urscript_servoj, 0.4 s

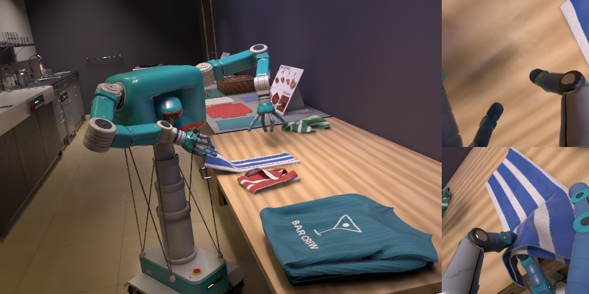R joints 62 53 -88 138 -1 -49 -103, 370 -41 888, 53 69 -48, -29 -39 -88, 0, tips 0 -7 120, 75 0 122, 0 4 119, -75 0 122. L joints 81 86 -92 128 84 -57 -147, 392 315 883, 17 -13 -98, 88 -43 21, 46, tips 0 30 123, 96 0 108, 0 -29 123, -96 0 108. Torso joints 409. Base. Camera 1485 -1115 1357, -67 68 -29, 73 68 -11
servoj([1.0875, 0.9310, -1.5417, 2.4076, -0.0248, -0.8480, -1.7973]) # right
rq_move(255) # right
set_thumb([0.000, -0.007, 0.120]) # right
set_index([0.075, 0.000, 0.122]) # right
set_middle([0.000, 0.004, 0.119]) # right
set_ring([-0.075, 0.000, 0.122]) # right
servoj([1.4162, 1.5064, -1.6039, 2.2260, 1.4623, -0.9874, -2.5584]) # left
rq_move(163) # left
set_thumb([0.000, 0.030, 0.123]) # left
set_index([0.096, 0.000, 0.108]) # left
set_middle([0.000, -0.029, 0.123]) # left
set_ring([-0.096, 0.000, 0.108]) # left
set_torso([0.409])
set_base([0.000, 0.000, 0.0000])

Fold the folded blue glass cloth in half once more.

servoj([1.4911, 0.8481, -1.5767, 2.3336, 0.5988, -0.8995, -1.8789]) # right
set_thumb([0.000, 0.014, 0.103]) # right
set_middle([0.000, -0.024, 0.092]) # right
servoj([1.4162, 1.5068, -1.6038, 2.2258, 1.4632, -0.9871, -2.5594]) # left
set_index([0.098, 0.000, 0.108]) # left
set_middle([0.000, -0.030, 0.123]) # left
